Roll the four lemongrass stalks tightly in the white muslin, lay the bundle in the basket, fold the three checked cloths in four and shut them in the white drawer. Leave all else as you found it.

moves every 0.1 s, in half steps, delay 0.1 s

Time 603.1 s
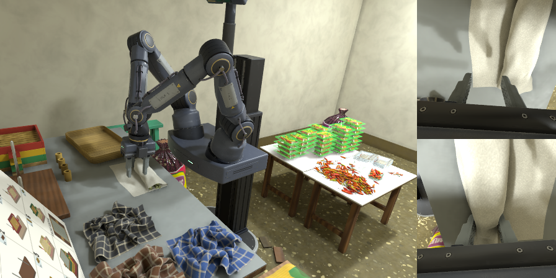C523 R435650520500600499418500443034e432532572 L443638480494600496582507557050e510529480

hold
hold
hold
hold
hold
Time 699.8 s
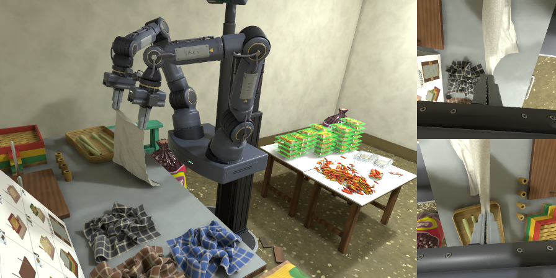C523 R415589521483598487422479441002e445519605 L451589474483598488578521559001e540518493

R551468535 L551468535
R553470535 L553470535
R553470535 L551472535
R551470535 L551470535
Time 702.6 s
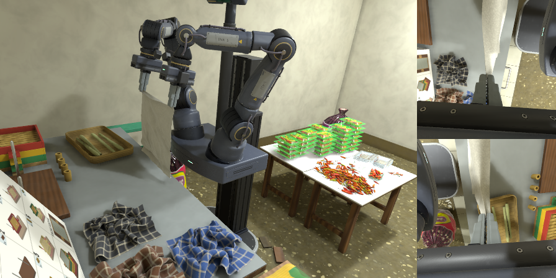C523 R436574537483598487422479441002e456517623 L472574490484598488578520559001e563519504

hold
hold
hold
hold
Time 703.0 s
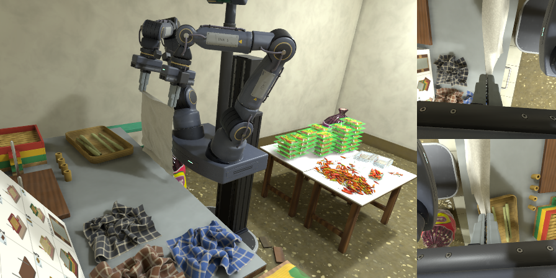C523 R436574537483598487422479441002e456517623 L472574490484598488578520559001e563519504

hold
hold
hold
hold
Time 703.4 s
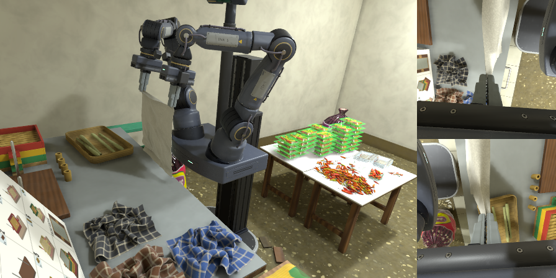C523 R436574537483598487422479441002e456517623 L472574490484598488578520559001e563519504

hold
hold
hold
hold
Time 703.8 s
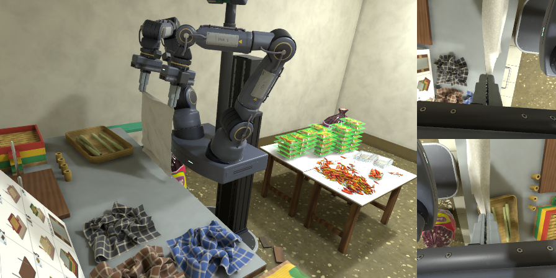C523 R436574537483598487422479441002e456517623 L472574490484598488578520559001e563519504

hold
hold
hold
hold
hold
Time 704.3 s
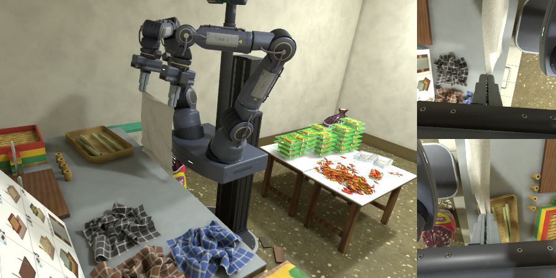C523 R436574537483598487422479441002e456517623 L472574490484598488578520559001e563519504

hold
hold
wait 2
R504514498 L502514498
R500528496 L500528496
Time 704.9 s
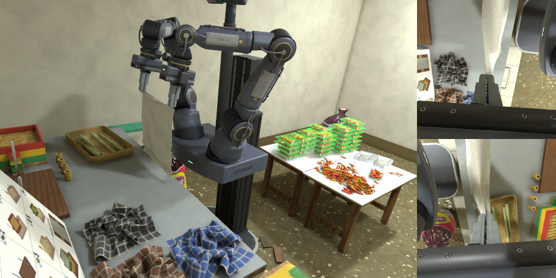C523 R436574537483598487422479441002e456517623 L472574490484598488578520559001e563519504

R489540489 L491540489
R480542482 L480544482
R474542478 L472544477
R470540475500500498500 L470542473
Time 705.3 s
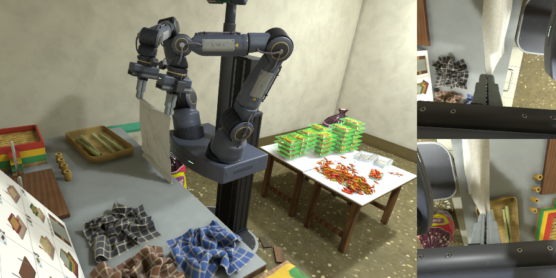C523 R433582535483598488422479441002e455517621 L468582488484598488578520559001e560519503

R468540473502500498500 L470540473502500498500
R468538473502500498500 L470540473
R468538473502500496500 L468538473502500498500
R468538473 L468538473502500498500
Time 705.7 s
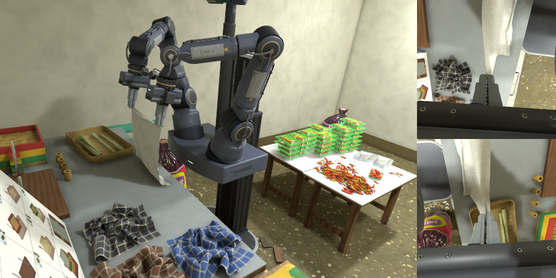C523 R426590529485598489421482441002e450517613 L461590482485598489579518559001e551518499

R468540473502500498500 L468540473502500496500
R468538473502500498500 L470540473502500496500
R470540475502500496500 L470540475502500498500
R470540475 L470540475502500498500
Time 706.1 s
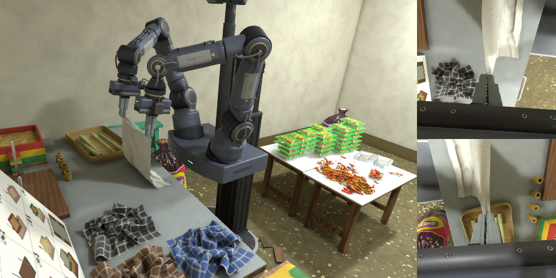C523 R418598524488599491421485441002e444519605 L454598477488599491579515559001e540519493

R470542475502500498500 L468540475502500498500
R470540473502500498500 L470540473502500498500
R470542473502500496500 L470542473502500498500
R468540473 L468542473502500498500e431528462
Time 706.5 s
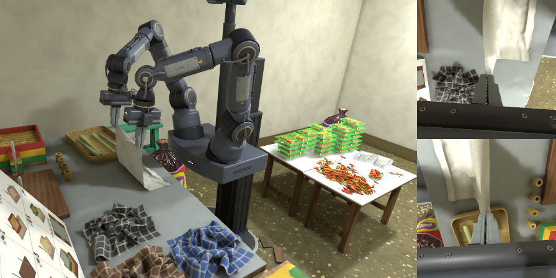C523 R411607518490599493421488440002e438522596 L447607471490599493579512560001e530521488

R470540475502500498500 L470540475502500498500e433532464
R470540475502500498500 L472542475502500498500
R470542475502500496500 L470542475500500498500
R468540475 L468542475500500498500
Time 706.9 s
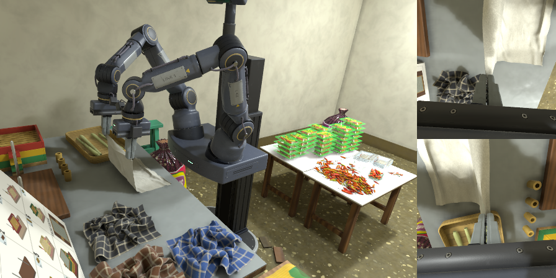C523 R404615513492600494420490440002e432527588 L440615466492600495580510560001e520526482

R470540475502500498500 L470540475502500498500
R472540475502500498500 L472542475502500496500
R472544475502500496500 L472544475502500496500
R474546480 L474546480502500498500
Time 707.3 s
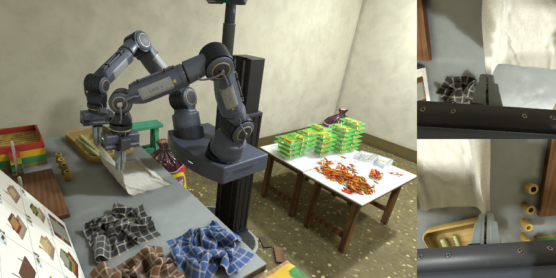C523 R397624508495600496420493440002e427533580 L433624461495600496580506560001e510531477

R474548480502500498500 L474548480502500498500
R476546480502500498500 L476548480502500496500
R476546480502500496500 L476546478502500496500
R476548480502500496500 L476546478502500498500
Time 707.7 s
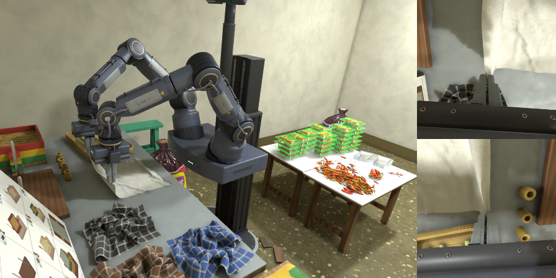C523 R391633504497600498420496440002e422540573 L427633457498600498580503560001e501539473

R476548478502500496500 L476548480502498498500
R478546480502500498500 L478546482502500496500
R478546482502500498500 L478546482502500498500
R478542482 L480544482
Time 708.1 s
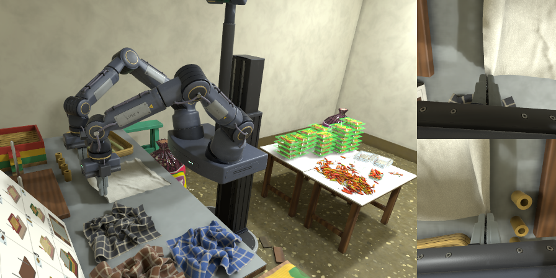C523 R386643499500600500420500440002e417550566 L421643452500600500580500560001e493548470

R483532486 L485534485
R493522491 L491522491
R498510496 L498510496
hold
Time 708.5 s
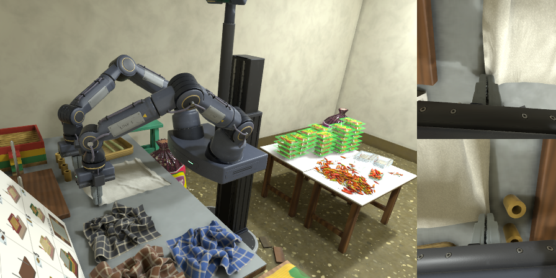C523 R382650497500600500420500440002e415557562 L418649450500600500580500560001e488554468

hold
hold
R504500500500500500516 L502500500500500500517
hold
hold
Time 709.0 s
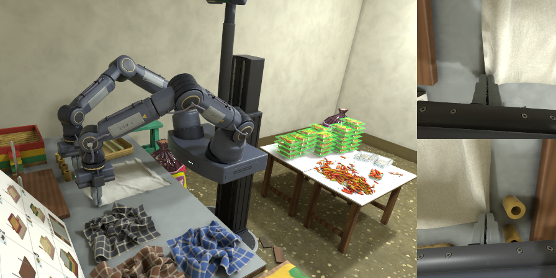C523 R382650496500600500420500440002e415557562 L418649449500600500580500560001e488555468

hold
hold
L504502500
hold
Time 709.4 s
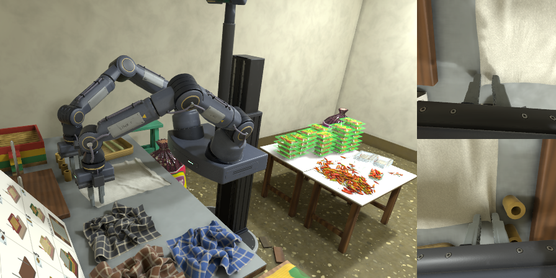C523 R382650496500600500420500440018e415557562 L417649449500600500580500560018e488555468

hold
R504480500500502502500 L504480500500502500500
R504456502500504502500 L506458503500506500500
R505436511500506500500 L518442506500506502500
R506436523500506500500 L537444511500506500500
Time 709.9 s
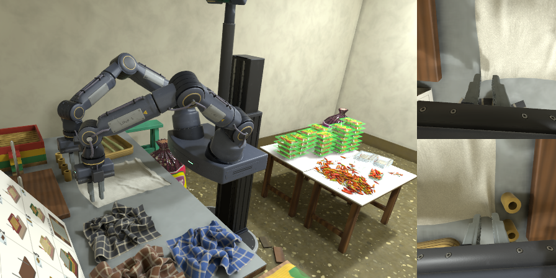C523 R382644497500600500419500441018e416555562 L418644450500600500581500558018e489553469

R508454549500502500500 L560458520500504500500
R508478565500498500500 L572476525
R504492549 L553490517
R504498520
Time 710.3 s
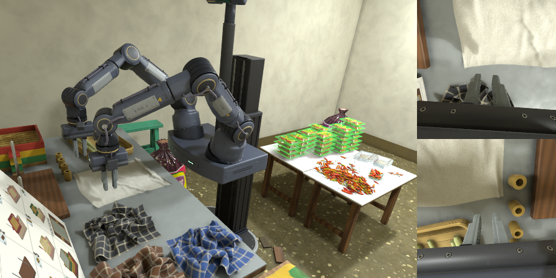C523 R383635507500600500418500442018e417546571 L429636454500600500583500556018e499543471

hold
hold
R504500539502496500540 L539496512500500500506
R507500577500494500540 L576492525
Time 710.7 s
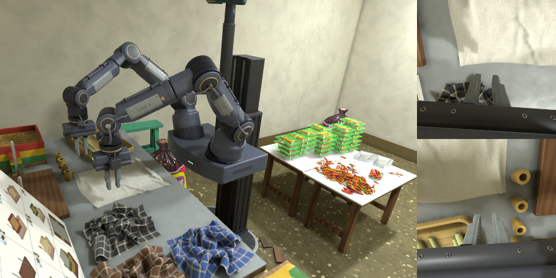C523 R383635508500600500419500442018e417545573 L430636454500600500583500556018e501541471

R509498599500494500540 L596486531
R509500593500494500540 L592488531
R507502593500494500540 L590490528
R507502595500496500536 L592490531
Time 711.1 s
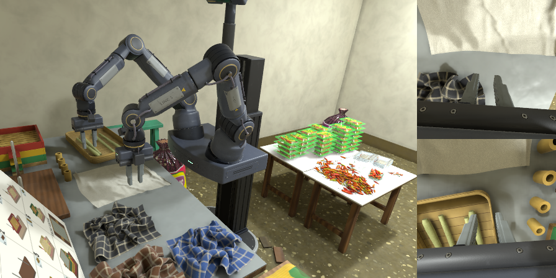C523 R384635528500600500421500438038e419538587 L449633461500600500583500557024e514532474

R509500593502496500500 L592488531
R509500597502494500500 L594488531
R509500597500494500500 L588490528
R507500595500494500500 L582492526
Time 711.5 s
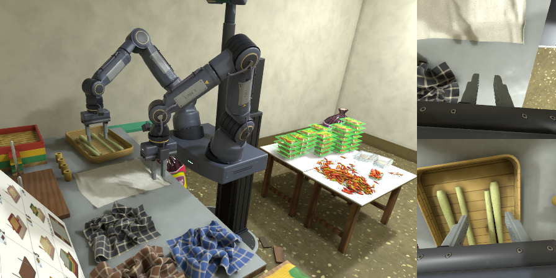C523 R385635548500600500424500435066e423532600 L467630467500600500583501556024e529525481

R508500591500494500500 L562494520
R508500583 L543496514
R506502565500496500500 L524498506
R504500541
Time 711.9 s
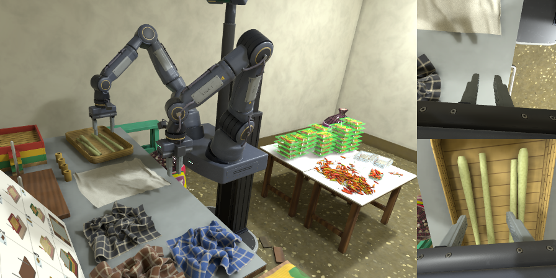C523 R386635566500600499426500433067e429528612 L479629471500600500582500557024e540521487

R504500520
L502502500
hold
hold
hold
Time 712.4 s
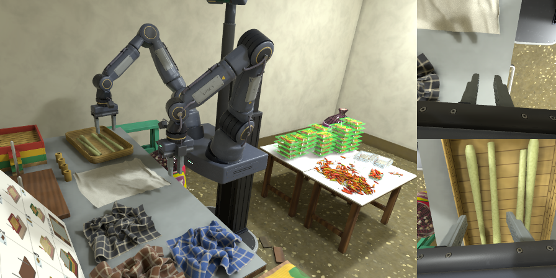C523 R386635570500600500427500432067e431527615 L479629471500600500582500557024e540521488

hold
R502512498
R502524498
R502536500
R502544500
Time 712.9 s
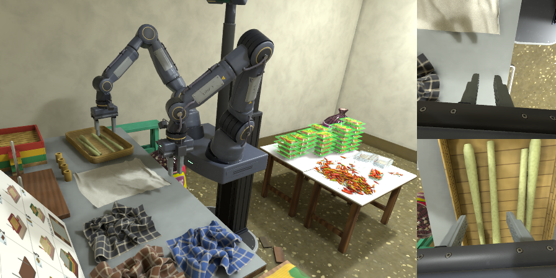C523 R386638570500600500427500432067e429528614 L479629471500600500582500557024e540521488

R502548500
R502548498
R502534498e463528489
R502522500e470524493
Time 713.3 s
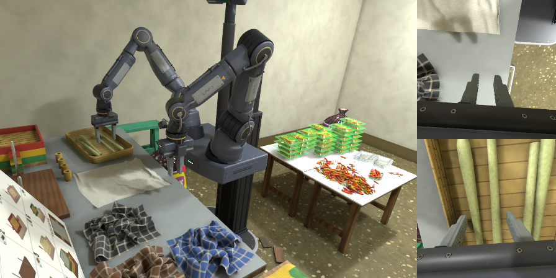C523 R386648570500600500427500432067e424531611 L479629471500600500582500557024e540521488

R502510500e478518494
Re482514494
hold
R504500500
R504500500500500500496
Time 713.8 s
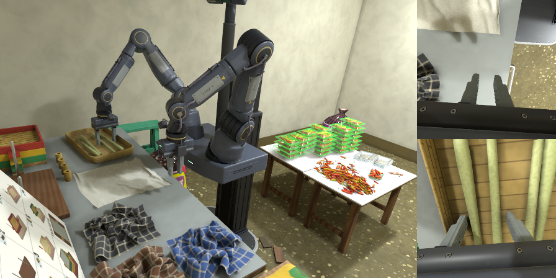C523 R385650570500600500427500432067e422533611 L479629471500600500582500557024e540521488

hold
hold
hold
R502500498502500502496
hold
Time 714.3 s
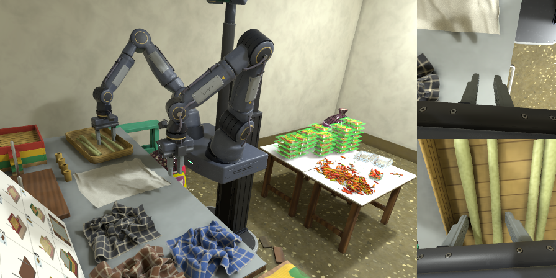C523 R386650570500600500427500432063e422533611 L479629471500600500582500557024e540521488

R504502500500500500496
hold
R504500500500500500496
hold
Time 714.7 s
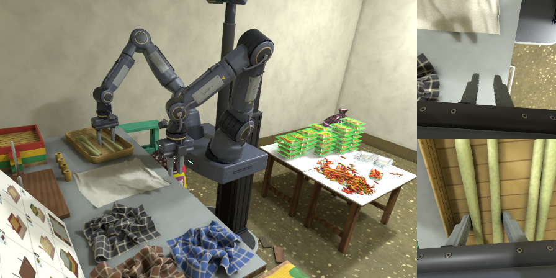C523 R385650570500600500427500432055e422533611 L479629471500600500582500557024e540521488

R502500498500500500496
hold
R502502500500500500496
hold
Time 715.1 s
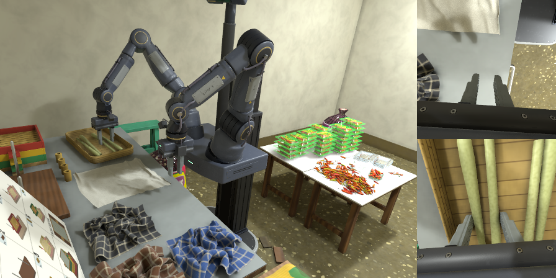C523 R385650569500600500427500432047e422533611 L479629471500600500582500557024e540521488

R504500500500500500496
hold
R504500500500500502496
hold
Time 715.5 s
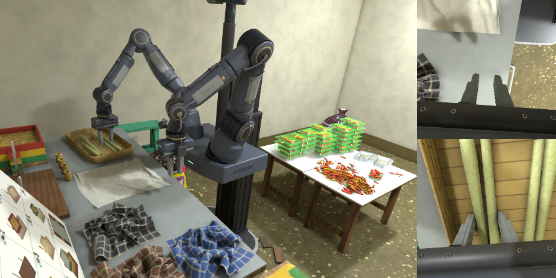C523 R386650570500600500427500432039e422533611 L479629471500600500582500557024e540521488

R502500498500500500496
hold
R502500500500500500496
hold
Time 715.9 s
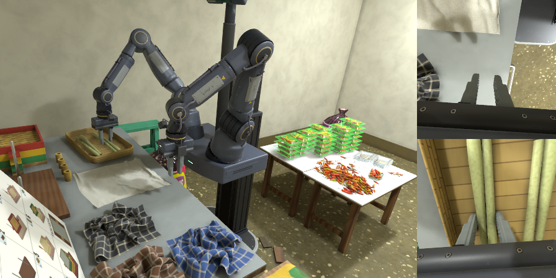C523 R385650569500600500427500432032e422533611 L479629471500600500582500557024e540521488

R504500500500500500496
hold
hold
hold
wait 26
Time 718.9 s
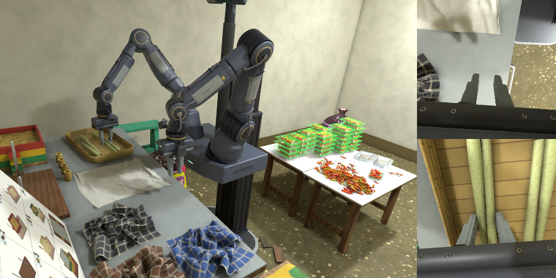C523 R386650570500600500427500432031e422533611 L479629471500600500582500557024e540521488

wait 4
R502482500
R502462498
R504442496
R509436491
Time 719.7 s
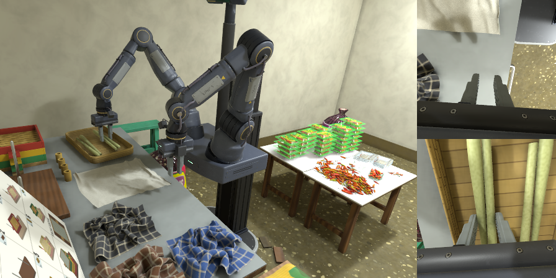C523 R386645569500600500427500432031e424531612 L479629471500600500582500557024e540521488

R518444478
R526462462
R533482447500502500500
R540494437
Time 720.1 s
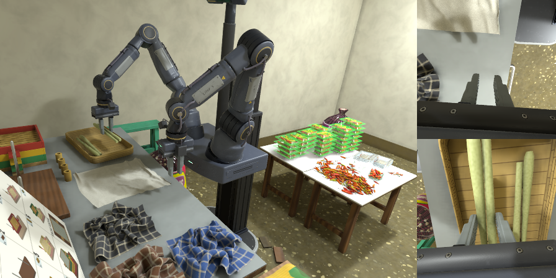C523 R389634564500600500427500432031e430527613 L479629471500600500582500557024e540521488

R544500432500502500500
R545500430500502500500
R545500428500502500500
R545500428500502500500
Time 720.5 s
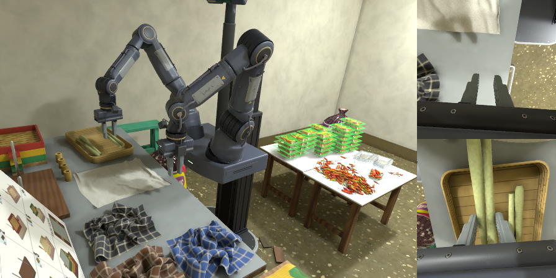C523 R396634552500600500426500433031e429527607 L479629471500600500582500557024e540521488

R545500428500502500500
R545500430500502500500
R545500428500502500500
R545502430500502500500
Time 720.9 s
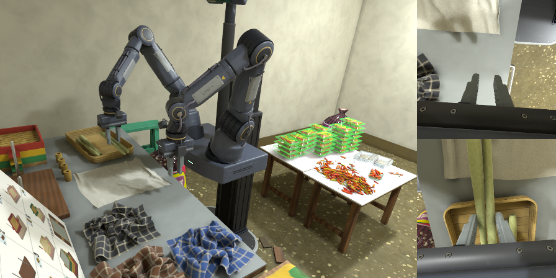C523 R406634535500600500425500434031e427528597 L479629471500600500582500557024e540521488

R545502430
R545500430500502502500
R543500430
R543500430498504500500
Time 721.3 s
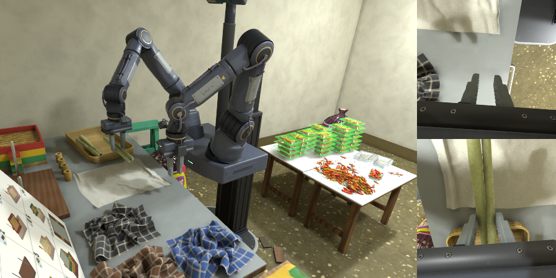C523 R415634520499600501424500435031e427531586 L479629471500600500582500557024e540521488

R545502430
R544500432
R542504434500502500500
R538508439
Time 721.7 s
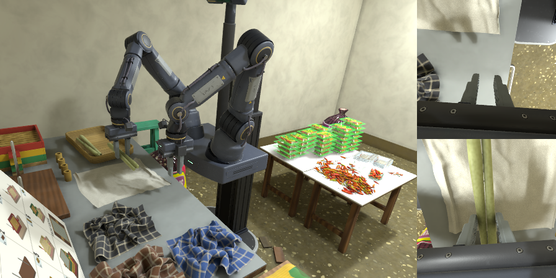C523 R424634505500600500423500437031e429534574 L479629471500600500582500557024e540521488

R531526451
R523542464
R514558479
R507564493
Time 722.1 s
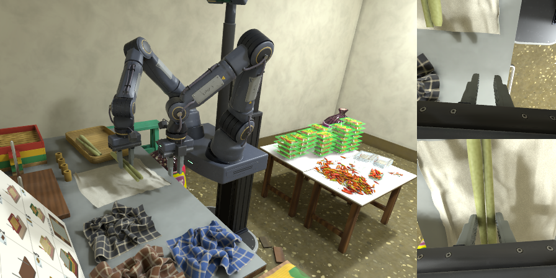C523 R429640496500600500422500437031e431538563 L479629471500600500582500557024e540521488

R502554500
R502538502
R502520502
hold
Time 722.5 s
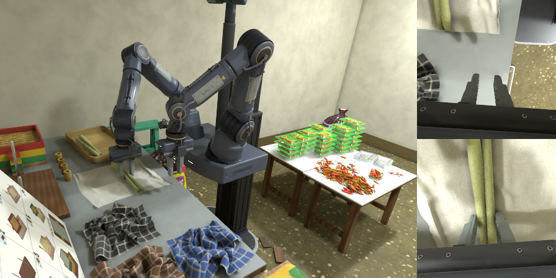C523 R429651496500600500422500437031e429543558 L479629471500600500582500557024e540521488

hold
hold
hold
hold
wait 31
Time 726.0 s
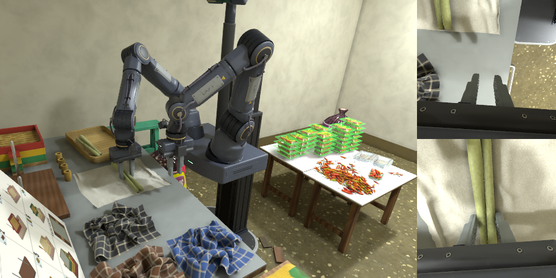C523 R429651496500600500422500437031e429543558 L479629471500600500582500557024e540521488

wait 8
R504502498500502502510
R504502498500502502509
R504500500500500500500
hold
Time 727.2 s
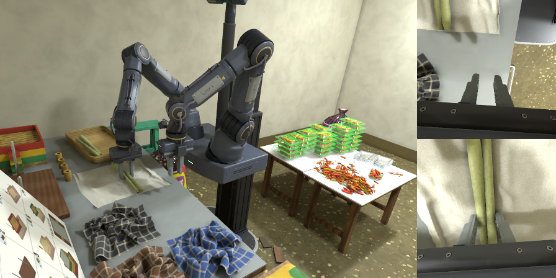C523 R429651495500600500422499438031e430543558 L479629471500600500582500557024e540521488

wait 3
R502502500
hold
hold
R504484500
R502464500
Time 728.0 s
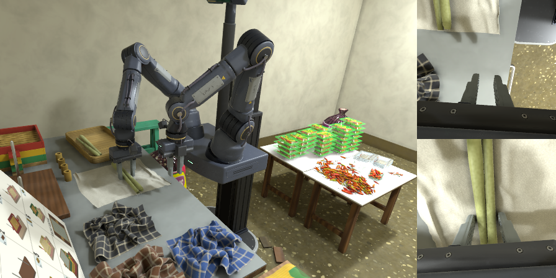C523 R429651496500600500422500438040e430543558 L479629471500600500582500557024e540521488

R500444502
R495436508
R486448519
R477466528
